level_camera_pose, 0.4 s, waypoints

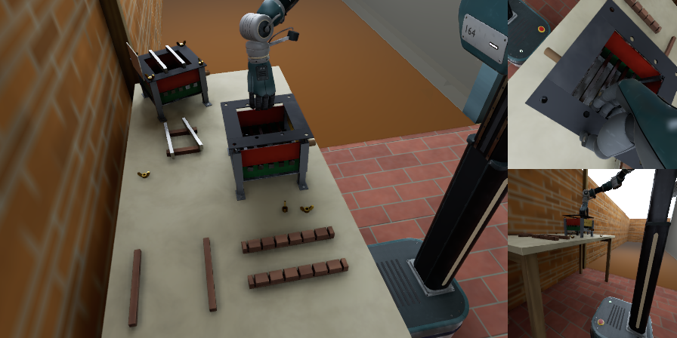R 8 600 951, -7 90 42, 17 43 -89, 18, tips 16 30 124, 21 66 126, 4 60 124, -13 65 123, -27 70 110. Base. Camera 1594, -3 68 73, 100 4 0
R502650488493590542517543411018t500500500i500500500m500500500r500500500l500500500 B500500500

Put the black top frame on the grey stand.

R502652488493591540517541410003t501521493i499486496m500496498r501494498l500499500
